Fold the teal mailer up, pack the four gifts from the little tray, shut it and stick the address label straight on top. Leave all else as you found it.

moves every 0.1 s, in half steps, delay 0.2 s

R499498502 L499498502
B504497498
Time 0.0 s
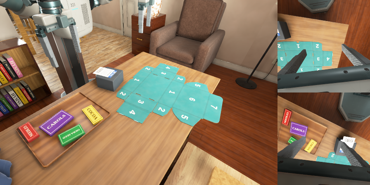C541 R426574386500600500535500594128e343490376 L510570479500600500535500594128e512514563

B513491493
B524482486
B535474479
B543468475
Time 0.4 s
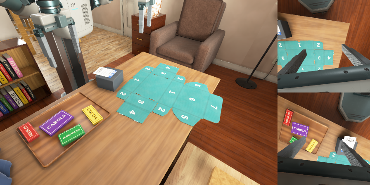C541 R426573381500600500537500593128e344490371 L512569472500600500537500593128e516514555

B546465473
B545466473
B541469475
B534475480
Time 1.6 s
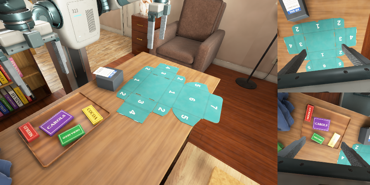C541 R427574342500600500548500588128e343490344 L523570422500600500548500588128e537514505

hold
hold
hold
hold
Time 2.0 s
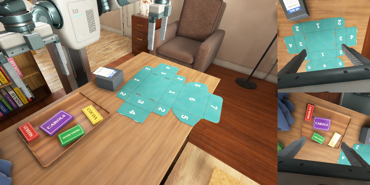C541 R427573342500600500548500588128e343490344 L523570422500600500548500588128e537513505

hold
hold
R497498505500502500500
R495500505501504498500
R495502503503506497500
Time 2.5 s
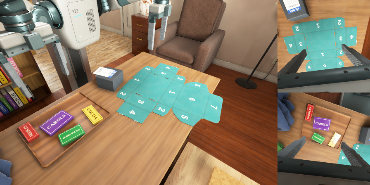C541 R427574342500600500548500588128e343490344 L523570422500600500548500588128e537514505

R493504504505508495500e486526491
R491506504505510495500e481530490
R489508507507514494500e477538489
R490510509509516494500e474542488
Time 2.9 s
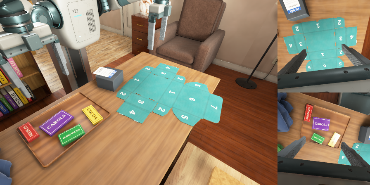C541 R426574342502600502551497586128e340493343 L523570422500600500548500588128e537513505

R491512513511518493500e474550486
R492514516513518493500e473558484
R494518520513518493500e473566482
R497520523515520492500e473576480
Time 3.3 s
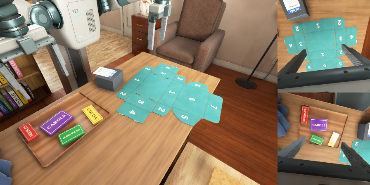C541 R425577344507599508560489580128e335501341 L523570422500600500548500588128e537513505

R500524527517520492500e478582478
R505526532519520491500e482590478
R511526536521518493500e490594476
R515528544521516493500e500598475
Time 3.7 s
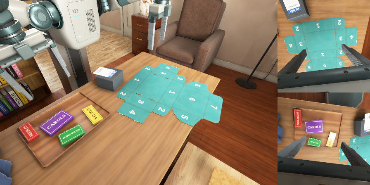C541 R425581347513598516567479571128e331514338 L523570422500600500548500588128e537513505

R520528551521514495500e514602472
R526526558521510495500e524610470
R533524562522508497500e537612466
R539522567522506499500
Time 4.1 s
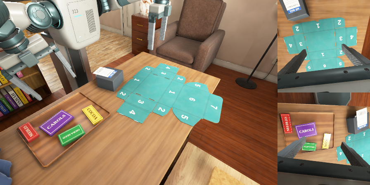C541 R428586355518595527572469561128e331530334 L523570422500600500548500588128e537514505

R542518572520504499500e562606467
R545514578519500502500e575598468
R548508581517498502500e588586471
R549502585513494503500e602576471
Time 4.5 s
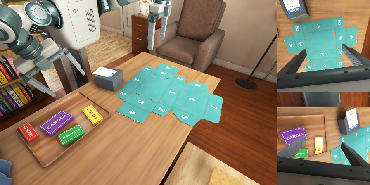C541 R434589364520591536574462556128e340547329 L523570422500600500548500588128e537514505

R550498587511492504500e607564474
R548494587507490504500e618552478
R545490586503490505500e625538482
R542486582499488506500e630526485
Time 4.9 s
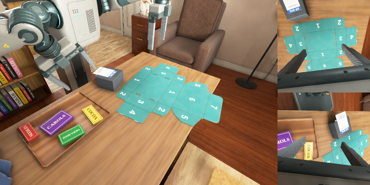C541 R443590379516588544573459555128e357558324 L523570422500600500548500588128e537514505

R538484581496486507500e633512489
R533482578494486508500e634498495
R528480574489486507500e631486499
R525478568487488505500e627478505
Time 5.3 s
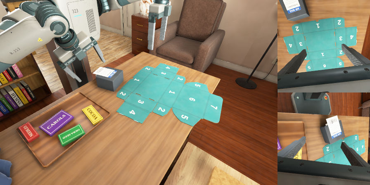C541 R449588391510589544570462560128e379561322 L523570422500600500548500588128e537513505

R521480563482488504500e624466510
R518480557481490505500e619454515
R514480552479490505500e613448518
R511482545478492503500e605448524
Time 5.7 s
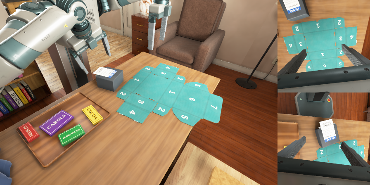C541 R454585402504593537567470568128e399556323 L523570422500600500548500588128e537513505

R507484539476492502500e597444526
R506484534476494502500e586444525
R505484530478494501500e577440529
R504486526478496501500e568444527
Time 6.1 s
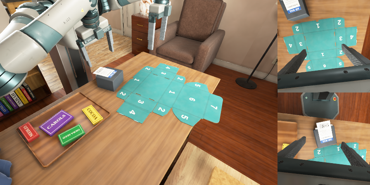C541 R456582409500597524564481574128e416547326 L523570422500600500548500588128e537513505

R503488520479496499500e558446529
R502488516479496499500e552448527
R501488512481498498500
R500490510484498500500
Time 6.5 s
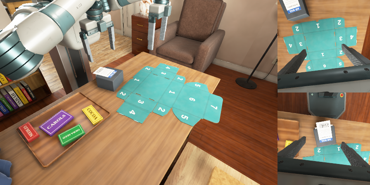C541 R457580412499599512562491578128e427537331 L523570422500600500548500588128e537513505

R500492508487498499500
R501494506489498498500e519478512
R499494504
R499496504496500499500
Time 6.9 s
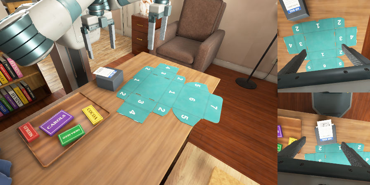C541 R457579414500600503561498579128e432531335 L523570422500600500548500588128e537513505

hold
hold
hold
hold
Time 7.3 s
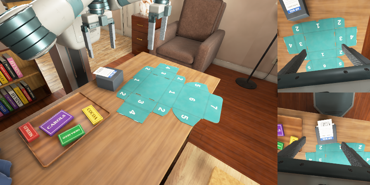C541 R457579414500600500561500579128e433529335 L523570422500600500548500588128e537513505

hold
R499496502
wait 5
L494500499499498502500
L487502497497496505500
L478504493496494509500e502506500
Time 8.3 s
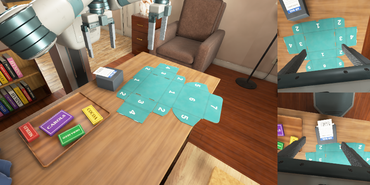C541 R457579414500600500561500579128e433529335 L523570422500600500548500588128e537514505

L469508489493492514500e502506501
R497498503 L459510485492488518500e503506503
L448510482490484525500e505512503
L441508477489480529500e505512505
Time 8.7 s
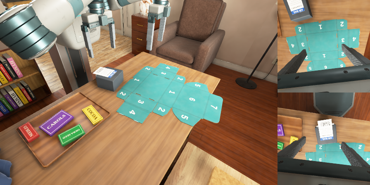C541 R457578414500600500561500579128e433529335 L520571420494600498545505589128e537514505

L432506473488476536500e506514507
L425502469489472540500e506514507
L417498464488468544500e508520506
L414490459489462550500e508520508
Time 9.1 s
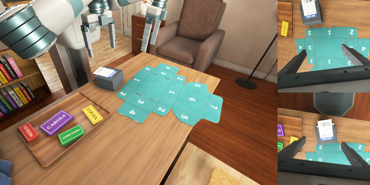C541 R457578414500600500561500579128e433529335 L510573416478597490532517593128e538516506

L411482455491458556500e509522510
L413472453494454561500e509524512
L416460448497448566500e509524512
L425450444501444572500e510526514
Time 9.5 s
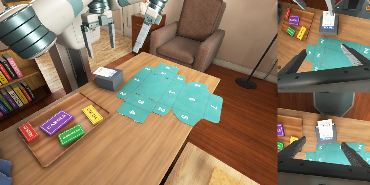C541 R457578414500600500561500579128e433529335 L496571409455587478505527596128e539518508

L436442437504438575500e510526516
L451436434509436580500e510530516
L469430429514432585500e510530516
L493430426517428590500e510532518
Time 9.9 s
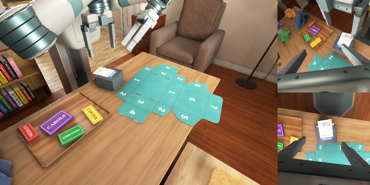C541 R457578414500600500561500579128e433529335 L483564399435564460464519591128e541521510

L517434424522426593500e510534518
L542444424527422596500e509532522
L567458426532422599500e509532520
L591478433535420603500e509534520
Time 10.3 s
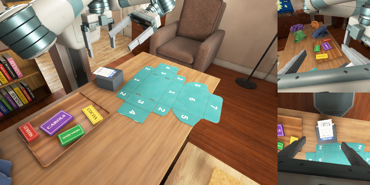C541 R457578414500600500561500579128e433529335 L483552385431532434427475564128e542525513

L613502440539418604500
L632528452542416605500
L642554466544414605500
L637570480543416601500
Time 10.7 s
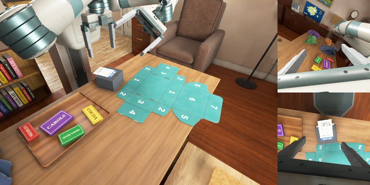C541 R457578414500600500561500579128e433529335 L500550374455515412439423519128e543529517

L614562487540422589500
R499498502 L579534485535428576500
L547510483530434567500
L534502486530434565500
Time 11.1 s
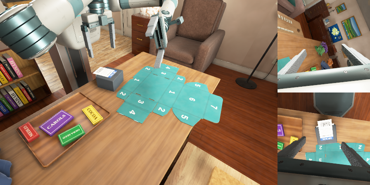C541 R457578414500600500561500579128e433529335 L519560371485520403483403483128e544531518

L533514498530430567500
L534528514533426568500e480448451
L535548533533424570500e479450454
L541566550532420575500e483462463
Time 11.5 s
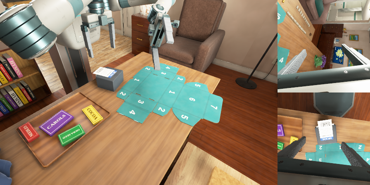C541 R457578414500600500561500579128e433529336 L526562368511536407530410468128e541523511

L544586562531420579500e489484472
L546596571527418580500e495500481
L546596580525414578500e499510486
L543584586524410573500e500510492
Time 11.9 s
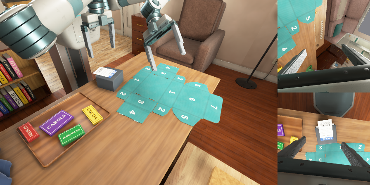C541 R457578414500600500561500579128e433529336 L532573376527561426577440479128e539519506

L540570591522410567500e503518495
L533556593522412558500e504520499
L524546593521418553500
L515538589521424546500
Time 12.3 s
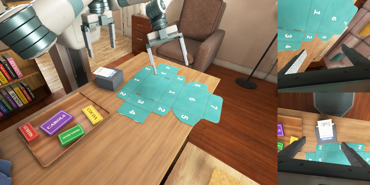C541 R457578414500600500561500579128e433529336 L540587390529582450596477518128e540521506

L506532585520430540500
L498526579521436536500e504520499
L492520572520442532500e504520501
L489514566519448528500e504520499
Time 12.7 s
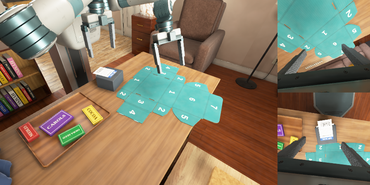C541 R457578414500600500561500579128e433529336 L543594404522593472582497557128e540524507

L487510559518454522500e503518497
L487508550517462519500
L487504542514468517500
L489502533512476514500
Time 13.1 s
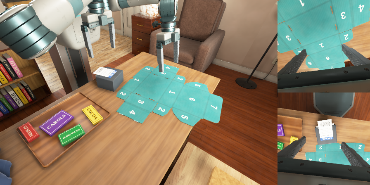C541 R457578414500600500561500579128e433529336 L541597414513598488562501579128e541526508

L492500527509482510500
L494500518506488507500
L496498511
hold
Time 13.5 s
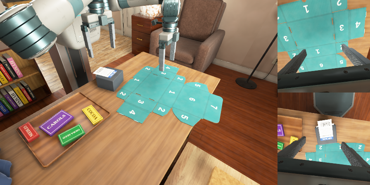C541 R457578414500600500561500579128e433529335 L540597420507600495550501586128e541527508

hold
L499498502
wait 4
L497498503
L497496503
hold
